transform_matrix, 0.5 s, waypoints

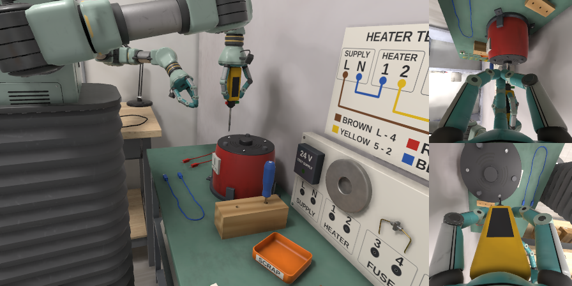R 555 9 328, 0 -2 -100, -90 43 -1, 39, tips 0 -30 146, 25 14 146, -21 12 145. L 476 153 267, 25 -73 -64, 71 59 -39, 0, tips 0 8 146, 6 -3 147, -7 -3 146. Base. Camera 149 -770 481, 39 85 -35, 92 -40 5
right matrix: -0.432 -0.902 -0.003 0.555 -0.902 0.432 -0.024 0.009 0.023 -0.008 -1.000 0.328; gripper: 0.039; thumb: 0.000 -0.030 0.146; index: 0.025 0.014 0.146; middle: -0.021 0.012 0.145
left matrix: -0.656 0.712 0.251 0.476 0.360 0.587 -0.725 0.153 -0.664 -0.386 -0.641 0.267; gripper: 0.000; thumb: 0.000 0.008 0.146; index: 0.006 -0.003 0.147; middle: -0.007 -0.003 0.146
base: 0.000 0.000 0.000

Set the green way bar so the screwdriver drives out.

right matrix: -0.432 -0.902 -0.003 0.556 -0.902 0.432 -0.025 0.010 0.024 -0.008 -1.000 0.310; gripper: 0.025; thumb: 0.001 0.000 0.131; index: -0.010 -0.014 0.118; middle: 0.006 -0.005 0.128
left matrix: -0.656 0.712 0.251 0.476 0.360 0.587 -0.726 0.154 -0.664 -0.386 -0.641 0.267; thumb: 0.000 0.004 0.145; index: 0.001 -0.001 0.145; middle: -0.002 -0.001 0.144
